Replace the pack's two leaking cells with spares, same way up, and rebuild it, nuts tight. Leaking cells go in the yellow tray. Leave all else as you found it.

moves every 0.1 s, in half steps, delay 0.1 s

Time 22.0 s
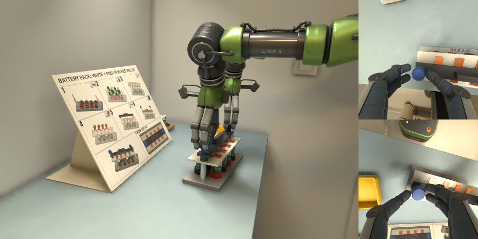C514 R543555469495598482474482405029t500476645i512522647m488522647e626482461 L520555420488598486564519575030t500524645i512477647m488477647e594482382

R507496500501652498500 L507496497501650498500
R507496500501650498500 L507496497499650497500
R508496498501650498500 L507496497498650499500
R507496497498650499500 L505496496498650499500
R507496497498650499500 L505498496498650499500
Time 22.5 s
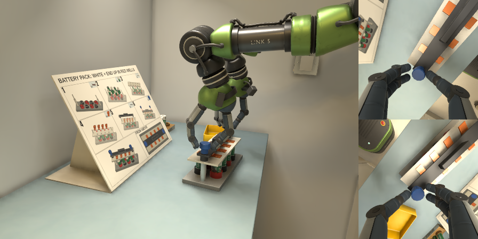C514 R543555469482598496405482475029t500476645i512523647m488523647e621476464 L520555420482598503597519483030t500524646i512477647m488477647e590477386

R505496496498650499500 L502498497498652499500
R504498498498650499500 L502498497498652499500
R504498498498652499500 L502496497498652499500
R502498497498652499500 L502496497498650499500
R502498497498652499500 L501496498497650501500
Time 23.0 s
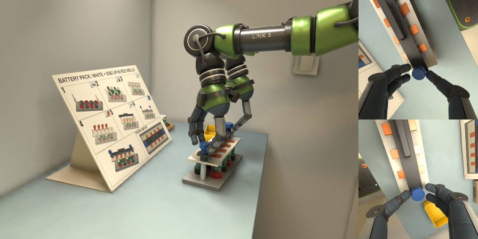C514 R543555468487598513430482569029t500476645i512523647m488523647e623478467 L519555420494598518534519408030t500524646i512477647m488477647e594479388

R501498498498652499500 L501498498499650502500
R501498498499650502500 L500498500499652502500
R501496498499650502500 L500498500499652502500
R501498498499650502500 L500498500499652502500
R500498500499648502500 L500498500499648502500
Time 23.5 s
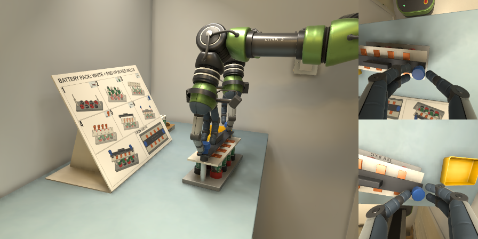C514 R543555468505598518525481595029t500476645i512523647m488523647e631486467 L519555420512598514437519425030t500524646i512477647m488477647e601486385

R498498499499632502500 L500498500501632503500
R498498499499610502500 L500498500501608503500
R500498500499572502500 L500498500501570503500
L500498500501538503500
R503498499501514503500
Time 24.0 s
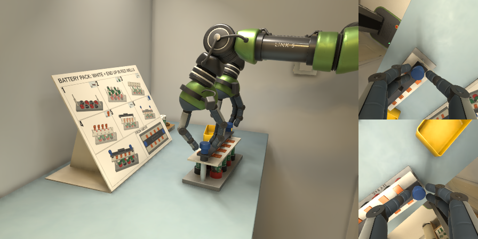C514 R542555468516598509585482550029t500476645i512523647m488523647e635489465 L519555420518598502402518490030t500524646i512477647m488477647e604489382

R503498499
hold
hold
R504498500500494500500t500504500i500495500m500495500 L503498499500494500500t500494500i500505500m500505500
R504498500500486500500 L504498498500486500500
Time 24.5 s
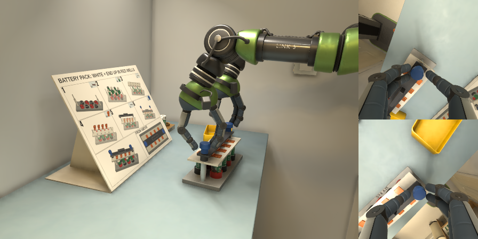C514 R542555468515598508587483547029t500476645i512523647m488523647e636489465 L519555420518598501402518494030t500524646i512477647m488477647e604490382

R505498499500462500500i500495500m500495500 L504498498500460500500t500494500i500505500m500505500
R504498498500432500500t500504500i500495500m500494500 L504498498500432500500t500494500i500505500m500505500
R507498497500396500500t500504500i500495500m500495500 L505498496500396500500t500499499i500505500m500505500
R507498497500368500500t500499500i500495500m500498500 L508498495498368499500i500501500m500502500
R507498497500350500500t500503499i500498499m500498499 L508498495498350499500t500494498i500503499m500502499
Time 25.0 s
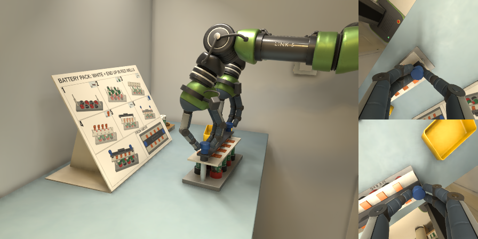C514 R543555468511598514561482577019t500480646i512517647m488516647e633487466 L519555420516598509412518456019t500519646i512483647m488483647e602488384

R508500498498340499500t500507498i500496498m500495498 L507498497498342499500t500488496i500504498m500504498
R507498500498338499500t500511496i500494497m500494497 L507498497497338501500t500485495i500506497m500506497
R507498500498338499500 L508498498497338501500
R506498501498338499500i500493498m500493498 L507498500498338499500t500488496
R505496503498338499500 L508496502498338499500i500507498
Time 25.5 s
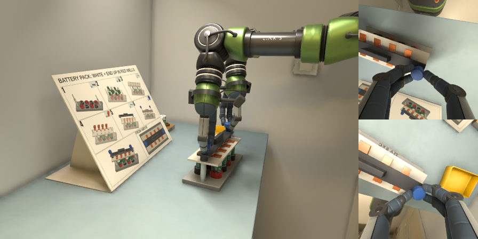C514 R543555468492598517460481590017t500481645i512516646m488516646e625480467 L520555419500598518499518402017t500518645i512483646m488483646e596481387

R505496503499338497500 L507496504499338497500
R504498505501338498500 L507496504499338497500
R504498505501338498500 L504496505501338498500
R504498505501338498500 L504496505501338498500
R501496505503338499500 L501496505503338499500
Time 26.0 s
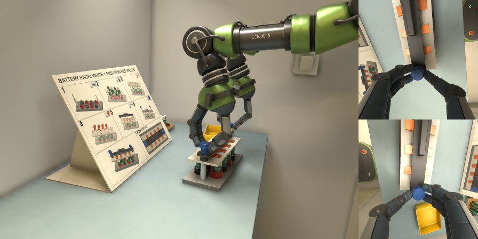C514 R544555469481598500402481503017t500481645i512515646m488515647e621476465 L520555420484598507588518455017t500518645i512484646m488484646e590476387

R500498504503336499500 L500496507503336499500
R500498504504336500500 L499496506503336499500
R498498503504336500500 L497496505503336502500
R498498503503336502500 L497496505503336502500
R497498501503336502500 L496498502503336502500
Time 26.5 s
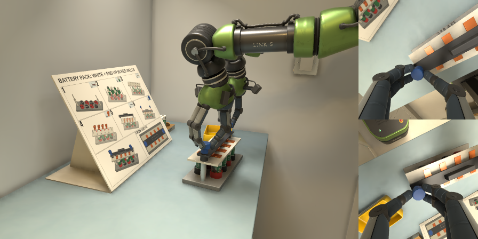C514 R543555469492598483454481413017t500481645i512515647m488515647e626481462 L520555420486598488578519559017t500518646i512484646m488484646e594481383

R497498501503336502500 L495498501503336502500
R498498499503338502500 L496496500503336502500
R497498498502338504500 L496496500502336504500
R498498496501340503500 L495498497502340504500
R498498496501356505500 L497498498502358504500
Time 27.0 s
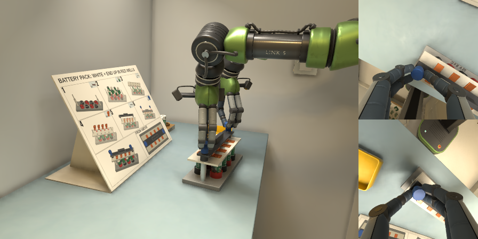C514 R543555469513598485558480421017t500481645i512515647m488515647e633488462 L520555421505598481480519596017t500518646i512484646m488484646e601488380

R499498497501382505500 L498498496502382504500
R498498499500422504500 L499498497501422505500
hold
hold
hold
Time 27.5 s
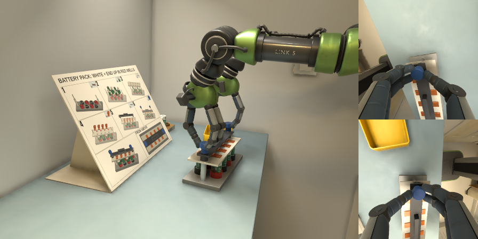C514 R542555469518598495594481472017t500481645i512516647m488515647e636490463 L519555420514598489426518565017t500518646i512484646m488484646e604490380

hold
L501498498500500500500
hold
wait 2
R503498499501504503500t500504499i500496499m500496499 L503498499500506500500t500494498i500503499m500503499
R503498499501512503500t500499500i500499500m500499500 L503498499499512502500t500501500i500501500m500501500
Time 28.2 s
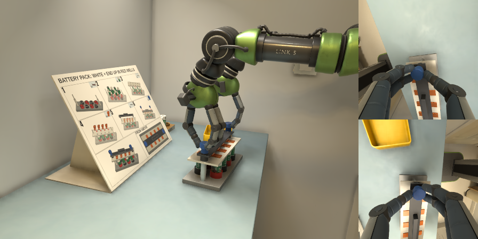C514 R542555469518598495595482473017t500481645i512516647m488516647e636490463 L519555421514598489425518564017t500518646i512484646m488484646e604490380

R502498501500532500500t500498500i500502500m500501500 L503498499499532502500t500502500i500498500m500498500
R503498502500554500500t500497500i500503500m500503500 L504498500500556500500t500503500i500497500m500497500
R503498502500588500500t500497500i500504500m500504500 L504498500500590500500t500503500i500496500m500495500
R505498503500618500500t500497500i500504500m500504500 L503498502500618500500t500504500i500495500
R505498503500638500500t500499500i500505500m500505500 L504496500502638501500m500497500
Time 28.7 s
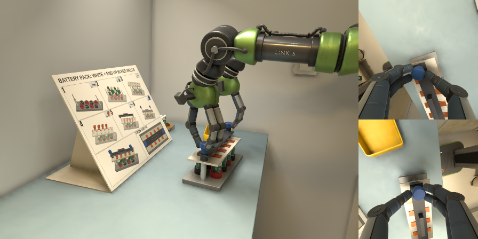C514 R543555469515598489580482443024t500478645i512519647m488519647e635489462 L520555420509598484451519585025t500522646i512480647m488480646e602489380

R507498504502648501500 L506496501503646499500m500498500
R505498503502650501500t500500501 L506496501503650499500
R506498501503652499500t500499501i500501500 L506498501503652499500
R506498501503650499500 L507498500501652498500
R507498500501650498500 L507498500501650498500
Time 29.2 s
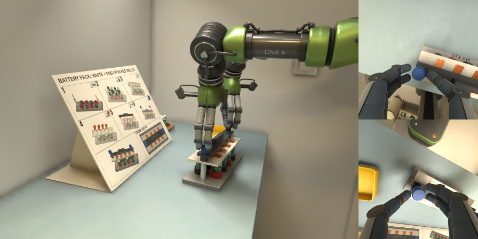C514 R543555469499598481494481402030t500476646i512523647m488523647e628483461 L520555420491598484547519587030t500525646i512477647m488478646e596484381

R507498500501650498500 L505496499501650498500
R507496500501652498500 L505496499501650498500
R508496498501652498500 L507496497499650497500
R508496498501650498500 L507496497499650497500
R505496499499650497500 L505496496498650499500
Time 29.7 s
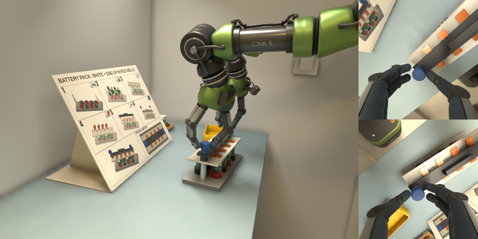C514 R543555468483598492412482456030t500476646i512523647m488523647e622477463 L520555420482598499598519504030t500525646i512477647m488478646e590477386

R505496499498650499500 L505496496498652499500
R505496496498650499500 L503496495498652499500
R505498496498652499500 L502498497498652499500
R504498498498652499500 L502498497498650499500
R502498497498652499500 L502498497498650499500
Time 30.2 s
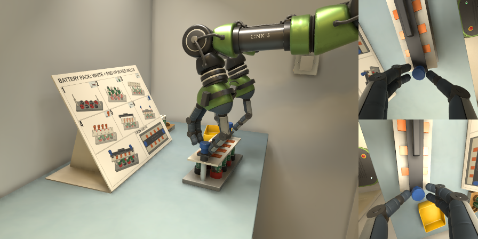C514 R543555468485598510417482553030t500476646i512523647m488523647e622477466 L519555420490598516552519417030t500525646i512477647m488478646e593478388

R502498497498650499500 L501496498497650501500
R501496498500650500500 L501498498499652502500
R501498498499650502500 L500498500499652502500
R499496497499652502500 L500498500499652502500
R501498498499652502500 L500498500499650502500
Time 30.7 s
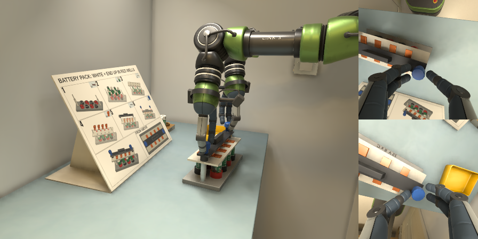C514 R543555468501598519505481598030t500476646i512523647m488523647e630484467 L519555420509598517454519413030t500525646i512477647m488478646e600485386

R500498500499648502500 L500498500499648502500
R500498500499632502500 L500498500499632502500
R498498499498608503500 L500498500501610503500
R500498500498572503500 L500498500501572503500
L500498500
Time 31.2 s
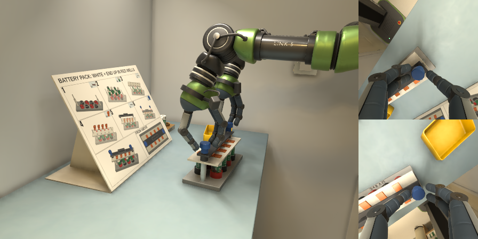C514 R543555468515598510581482556030t500476646i512523647m488523647e635489466 L519555420518598503403518484030t500525646i512477647m488478646e604489382

hold
hold
hold
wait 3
L505500499
hold
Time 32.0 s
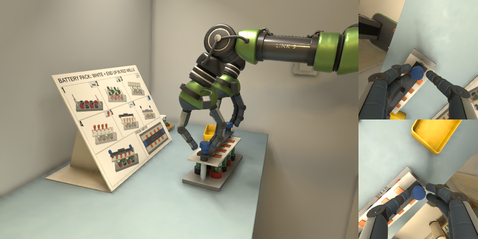C514 R542555468515599508587483547030t500476646i512523647m488523647e636489465 L519555420518598501402518494030t500525646i512477647m488478646e604490382

hold
L503498499
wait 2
R501498498500496500500t500506500i500494500m500493500 L501498498500496500500t500494499i500505500m500504500
R501498498500486500500 L501498498500486500500
R504498498500462500500t500506500i500494500 L501498498500460500500t500494500i500505500m500504500
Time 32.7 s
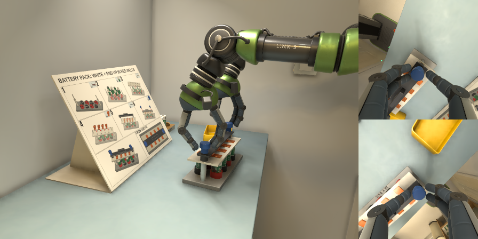C514 R542555468515598508586483549023t500480646i512520647m488519647e635489465 L519555420518598501402518492024t500521645i512480647m488480646e604490382

R505498499500432500500t500506499i500494499m500493499 L504498498500432500500t500495500i500505500m500504500
R507498497501396498500t500501499i500494499m500498499 L505498496500396500500t500501500i500505500m500504500
R508500498500368500500t500505499i500497499m500496499 L507498497500368500500i500500499m500501500
R507498497500350500500t500509497i500495498m500494498 L505498496499350502500t500495498i500502499m500501499
R508498498499342502500t500513495i500494497m500492497 L505496496497342501500t500490497i500503499m500503499
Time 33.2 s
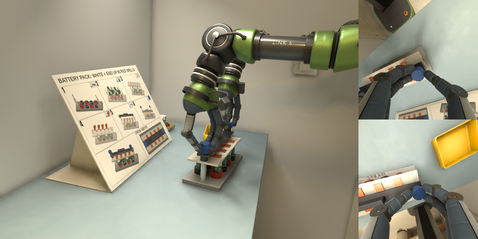C514 R543555468506598517535482592018t500481646i512516647m488516647e632486467 L519555420513598514430519431021t500521645i512484646m488483646e601487384

R507498500498338499500 L505498496497338501500t500487496i500506498m500506498
R508498502498338499500t500511496i500494498 L507496497498338499500
R507498504498338499500 L507496500498338499500t500490497
R507496504498338499500 L506496501498338499500m500506498
R504496505501338498500 L507496504498338499500
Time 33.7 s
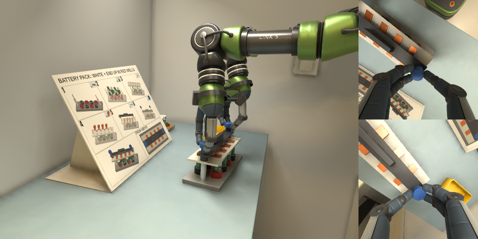C514 R543555468487598513433482572017t500482645i512516646m488516647e624479467 L520555419494598517531519407018t500518645i512484646m488483646e594480388

R504498505501338498500 L505496503499338497500
R503498507501338498500 L504496505501338498500
R501498505501336498500 L504496505501338498500
R501498505503336499500 L502496504503336499500
R500496504504336500500 L501496505503336499500
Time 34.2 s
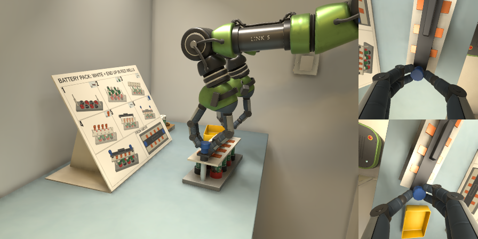C514 R544555469483598493406481471017t500482645i512516646m488516647e621476464 L520555420482598501597518487018t500518645i512484646m488483646e590477386

R498498503504338500500 L500496504503336499500
R496496502504338500500 L498496503503336499500
R496496502503336502500 L498496503504336500500
R497498501503336502500 L496496502503336502500
R497498498502336504500 L496496502503338502500
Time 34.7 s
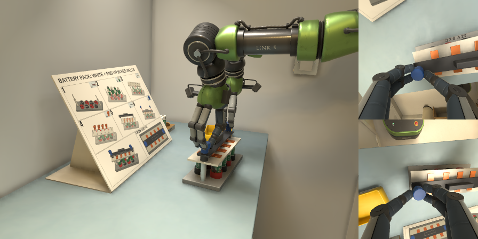C514 R543555469498598481485481403017t500482645i512516646m488516647e628483462 L520555421491598483554519582018t500518645i512484646m488484646e595483382

R497496498502336504500 L496496500502338504500
R498498496502336504500 L497496498502336504500
R498498496502340504500 L497498498502340504500
R498498496501358505500 L497498498502356504500
R498498496500382504500 L497498498502382504500
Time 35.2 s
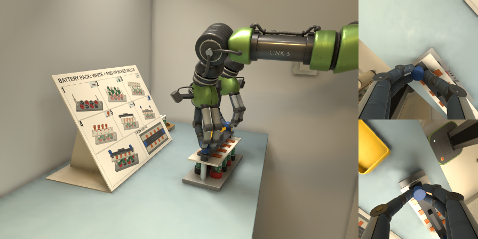C514 R543555469516598490580481443017t500482645i512516646m488516647e635489462 L520555420511598484452519585018t500518645i512484646m488484646e602489380

R499498497500422504500 L497498498501422505500
hold
hold
Lt500492497i500504499m500505498
Lt500493498m500504499
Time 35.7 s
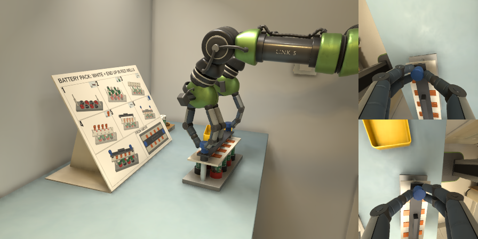C514 R542555469517598495595482473017t500482645i512516646m488516647e636490463 L519555420513598489425518564018t500518645i512484646m488483646e604490380

hold
R503498499500502500500t500505499i500497499m500496499 L503496499500502500500t500497499i500502499m500502499
R503498499500506500500t500499500i500499500m500499500 L503496499500506500500t500500499i500501500m500501500
R503498499500522500500t500498500i500502500m500502500 L503498499500522500500t500502500i500499500m500499500
R503498502500544500500t500497500i500503500m500503500 L504498500500544500500t500503500i500497500m500497500
R503498502500578500500t500497500i500504500m500504500 L504498500500576500500t500504500i500496500m500496500
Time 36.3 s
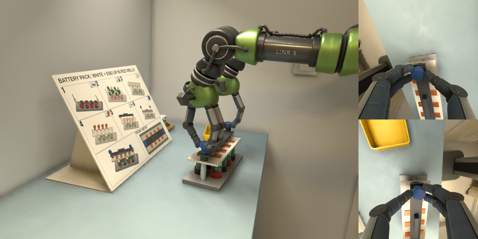C514 R542555469517598493592482464021t500479646i512518647m488518647e636490463 L519555420512598487432518571022t500520645i512482647m488482646e604490380

R505498503500612500500t500496500i500505500m500505500 L506498501500610500500m500496500
R505498503500638500500 L506498501500636500500m500498500
R505498503502654501500 L506498501500652500500i500498500m500499500
R505498503502660501500 L506498501503658499500i500498500m500499500
R505498503503660499500 L506496501503660499500
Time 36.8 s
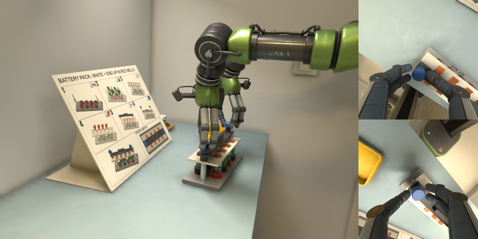C514 R543555469505598482529481406030t500476646i512523647m488523647e632486462 L520555420497598481512519597028t500524645i512478647m488478646e599486380

R506496501503660499500 L507498500501660498500
R507496500501660498500 L507496500501660498500
R507496500501662498500 L508496498501660498500
R507496500501662498500 L507496497501660498500
R508498498501662498500 L508498495499660497500
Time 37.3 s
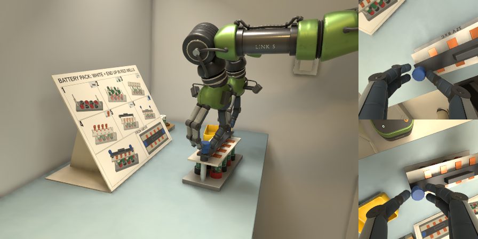C514 R543555469486598487428481433030t500476646i512523647m488523647e624479462 L520555420482598494593519532029t500524645i512477647m488478646e592480384

R508498498501660498500 L505496496499660497500
R505496499499660497500 L505496496498660496500
R504496498498660499500 L505496496498660499500
R502496497498662499500 L504496498498660499500
R505498496498662499500 L502498497498660499500
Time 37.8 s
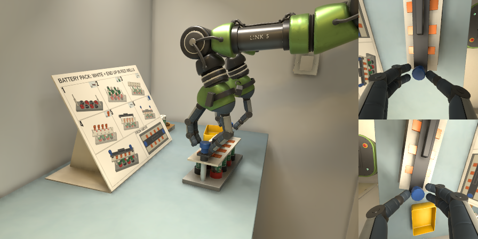C514 R543555468482598507408481534030t500475646i512523647m488523647e621476465 L520555420487598513570519432029t500524645i512477647m488478646e591477387

R505498496498662499500 L502496497497660501500
R502498497498662499500 L502498497497660501500
R501498498497662501500 L501496498497660501500
R499496497497662501500 L498498499497660501500
R500498500499660502500 L498498499499660502500
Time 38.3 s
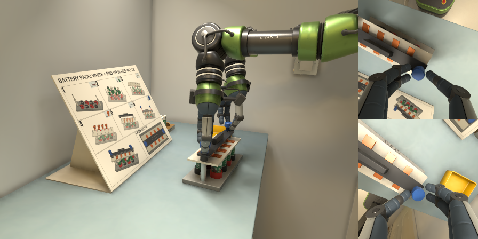C514 R543555468499598519491481598030t500475646i512523647m488523647e628483467 L519555420506598517470518406029t500524645i512477647m488478646e598483387

R498498499499660502500 L499498502499660502500
R500498500499660502500 L500498500501658503500
R500498500499662502500 L502498501501658503500
R500498500498650503500 L500498500501648503500
R500498500500632504500 L499498502501630503500
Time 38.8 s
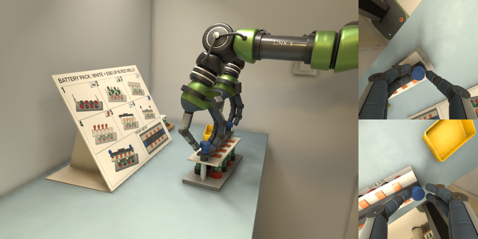C514 R543555469517598509583481552030t500475646i512523647m488523647e635489465 L519555420519598503403519483029t500524645i512477647m488478646e604489382

R497496501500596504500 L499498502501596503500
R500498500501558503500 L499498502501558503500
hold
hold
hold
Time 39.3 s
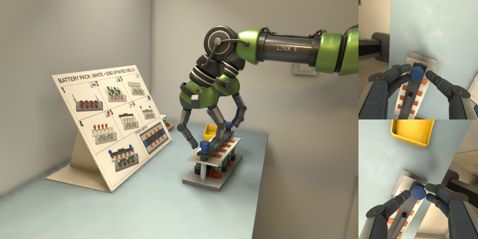C514 R542555469517598502598483512030t500475646i512523647m488523647e637490464 L519555420517598495405518526029t500524645i512477647m488478646e604490381

hold
R504500498500494500500t500504500i500496500m500495500 L504498498500494500500t500496500i500504500m500504500
R504500498500486500500t500505500i500495500m500494500 L504500498500486500500i500505500
R504500498500462500500t500505500i500495500 L504500498500460500500t500496500i500505500m500504500
R504498498500432500500t500505500i500495500m500494500 L504500498500432500500t500496500i500505500m500504500
R504498498500396500500t500503500i500495500m500494500 L504498498500396500500t500496500i500505500m500504500
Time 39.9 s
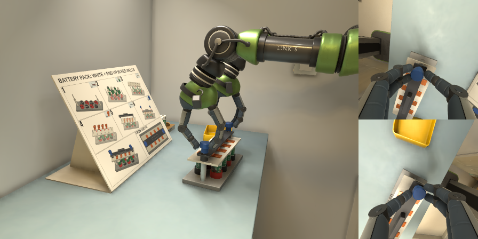C514 R542555468517598504596482523021t500480646i512519647m488518647e636490465 L519555420518598497403518515022t500520645i512482647m488481646e605490381

R507498497500368500500t500500499i500495500m500499500 L505498496500368500500t500501500i500505500m500505500
R507498497500350500500t500504499i500498499m500497499 L505498496500350500500t500498499i500501499m500501499
R507500497500342500500t500508497i500496498m500495497 L505498496499342502500t500493497i500503498m500503498
R507498497498340499500t500513496i500495497m500493497 L505498496497340501500t500488496i500504498m500505498
R507498497498338499500i500494498 L505498496497340501500i500505498
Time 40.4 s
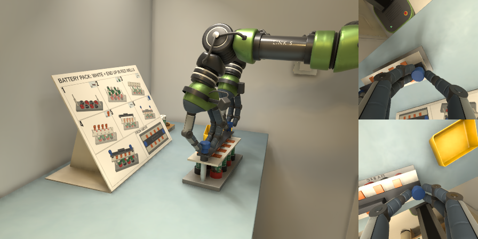C514 R543555468507598518539481590018t500480646i512516647m488515647e631486466 L520555419513598514430519431019t500520645i512485646m488483646e601486385

R507498500498338499500 L505496499497338501500t500490497m500506498
R506498501498338499500t500510497i500493498 L507496500498338499500t500491497i500506498
R508498502498338499500m500492497 L506496501498338499500
R505498503499338497500 L506496501499338497500
R504498505499340497500 L505496503499340497500
